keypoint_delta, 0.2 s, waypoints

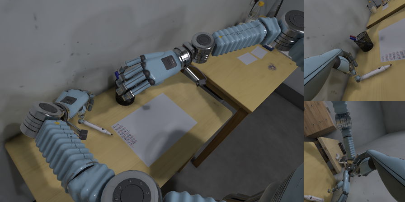R 11 413 371, -59 81 6, -59 -37 -72, 4, tips 16 81 125, 25 102 127, 7 103 127, -11 96 122, -28 99 106. L -136 602 409, 0 100 0, -19 0 -98, 40, tips 16 -61 127, 25 -117 127, 6 -117 127, -11 -118 122, -28 -121 106. Camera 665, 14 76 63, 98 -18 0

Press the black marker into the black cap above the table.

R511472525495499484500501492t503516493i498487496m500492497r500500500l500500500 L500501500501499505499500496t500500500i500500500m500500500r500500500l500500500
